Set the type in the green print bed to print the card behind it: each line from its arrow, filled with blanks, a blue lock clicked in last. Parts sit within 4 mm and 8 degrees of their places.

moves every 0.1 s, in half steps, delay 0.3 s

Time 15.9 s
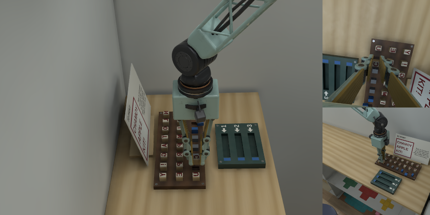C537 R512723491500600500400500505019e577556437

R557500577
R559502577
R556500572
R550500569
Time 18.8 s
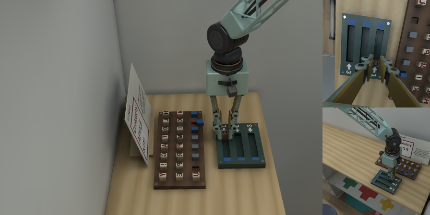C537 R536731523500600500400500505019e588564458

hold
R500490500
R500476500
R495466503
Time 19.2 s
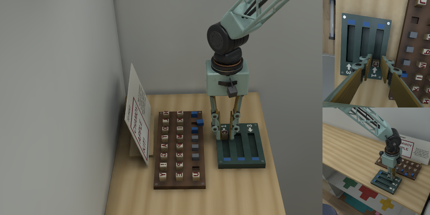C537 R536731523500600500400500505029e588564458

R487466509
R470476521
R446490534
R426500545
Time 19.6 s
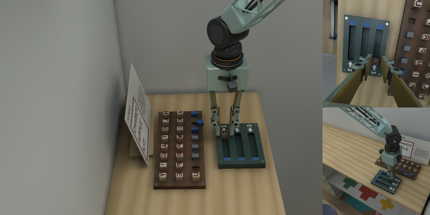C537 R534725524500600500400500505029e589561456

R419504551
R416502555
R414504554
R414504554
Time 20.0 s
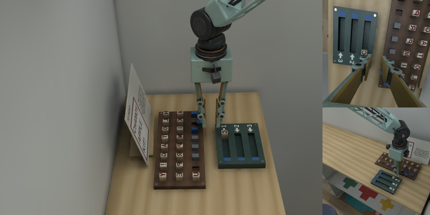C537 R521724533501600499400501505029e582570460

R413504556
R416504553
R421506550
R438508540
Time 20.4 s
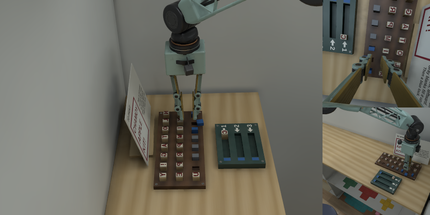C537 R505724542501600498400502505029e575582465

R460512527
R481512511
hold
R498502501
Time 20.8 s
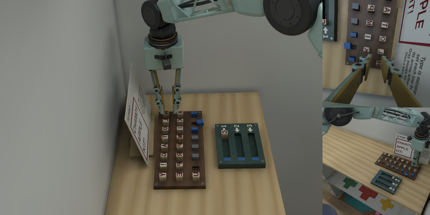C537 R491725552502600498400502505029e566601470

hold
hold
R500518500
R499532502
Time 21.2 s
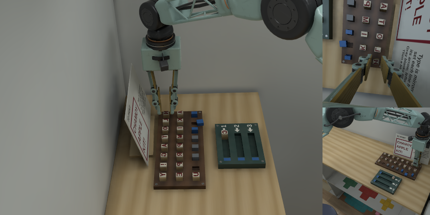C537 R489726553500600499400500505029e565603471

R498534501
R499518502
R500504500
hold
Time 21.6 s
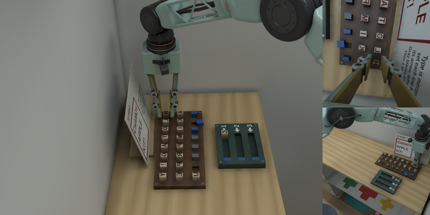C537 R489731553500600499400500505029e564606472

hold
R500500500500500500482
R500500500
hold
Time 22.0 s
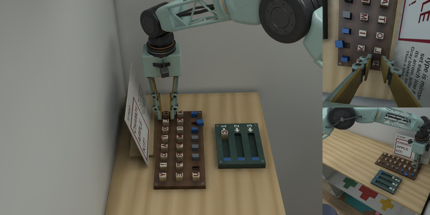C537 R489732553500600500400500505029e564606472

hold
hold
hold
R500498500
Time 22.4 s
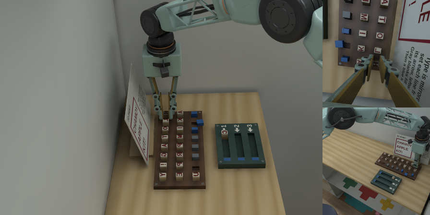C537 R489732553500600500400500505019e564606472

R500484500
R501468498
R508460494
R520466485
R543474470
R564478452
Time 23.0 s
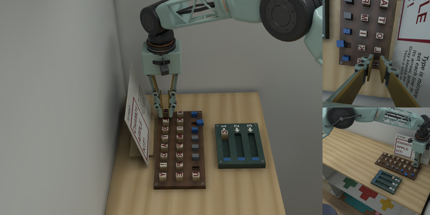C537 R489728553500600500400500505019e565604471

R579488442
R584494437
R587498436
R584498437
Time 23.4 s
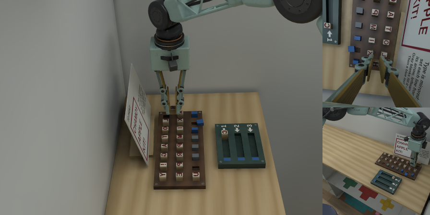C537 R497723547499600501400499505019e570590467

R584500437
R584500437
R579498442
R571500448
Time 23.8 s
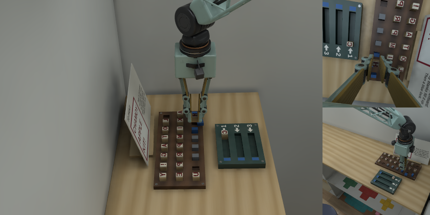C537 R517722532498600501400498505019e583567457

R549506463
R528512478
R510522494
R503528503
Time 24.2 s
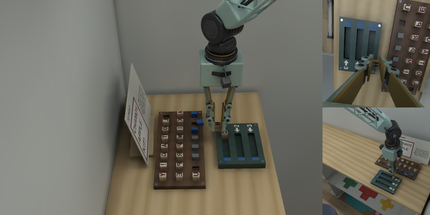C537 R533722520498600501400498505019e590557452

R499520504
hold
hold
hold
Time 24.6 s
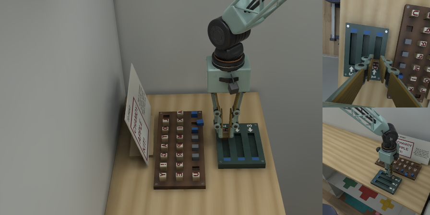C537 R536726518500600499400500505019e589559454

hold
R499504502
R501510504
R501512504
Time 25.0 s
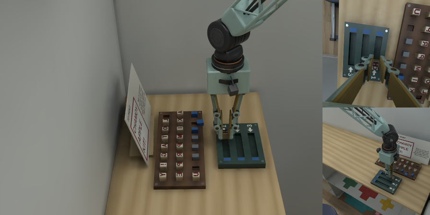C537 R535727518500600500400500505019e589559454

R499512502
R500512500
R500512500
R499512502
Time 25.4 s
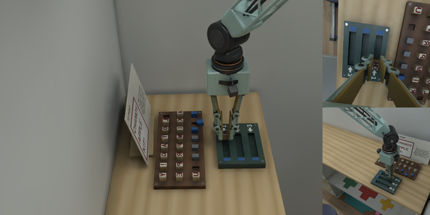C537 R536728519500600499400500505019e589561455

R499510502
hold
hold
hold
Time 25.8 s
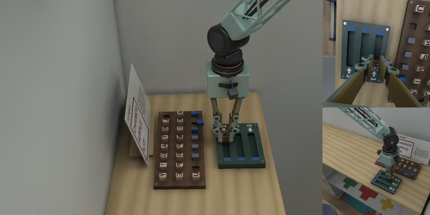C537 R535731519500600500400500505019e588562456

hold
R500500500500500500510
hold
hold
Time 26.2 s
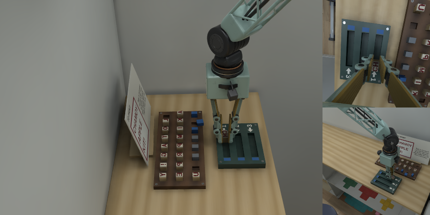C537 R535731519500600500400500505019e588562456

hold
R500490500
R500474500
R494464498
